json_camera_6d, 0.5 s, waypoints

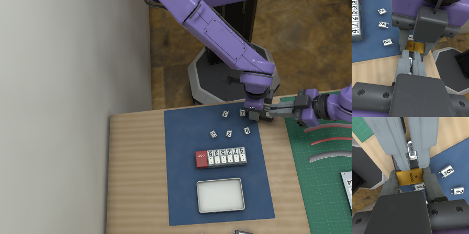R 252 -24 933, 22 42 88, -29 89 -35, 44. L 293 -19 879, -70 5 71, 29 -89 35, 8. Camera 1680, -13 -40 -91
{"right": {"position": [0.252, -0.024, 0.933], "rotation": [0.931, 0.180, -0.318, -0.291, 0.891, -0.348], "gripper": 0.044}, "left": {"position": [0.293, -0.019, 0.879], "rotation": [-0.653, -0.452, -0.608, 0.289, -0.891, 0.351], "gripper": 0.008}}

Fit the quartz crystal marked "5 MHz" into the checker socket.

{"right": {"position": [0.252, -0.024, 0.933], "rotation": [0.931, 0.182, -0.317, -0.293, 0.891, -0.347], "gripper": 0.034}, "left": {"position": [0.289, -0.019, 0.882], "rotation": [-0.656, -0.446, -0.610, 0.288, -0.894, 0.344], "gripper": 0.000}}
